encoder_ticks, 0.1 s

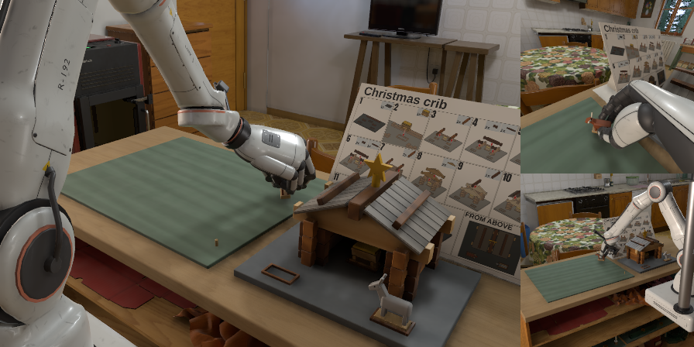R joints -20 26 113 -98 40 153, 724 122 57, 47 21 -86, 52 -85 8, 14, tips 21 48 177, 34 82 179, 9 85 178, -14 57 90, -30 56 82. Torso joints 474. Base. Camera -101 -455 502, 72 57 -39, 62 -78 1
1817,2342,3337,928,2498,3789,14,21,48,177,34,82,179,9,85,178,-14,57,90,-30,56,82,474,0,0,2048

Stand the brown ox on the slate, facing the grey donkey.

1775,2315,3345,991,2586,3751,0,22,58,174,33,75,177,9,81,176,-14,57,86,-29,57,78,474,0,0,2048
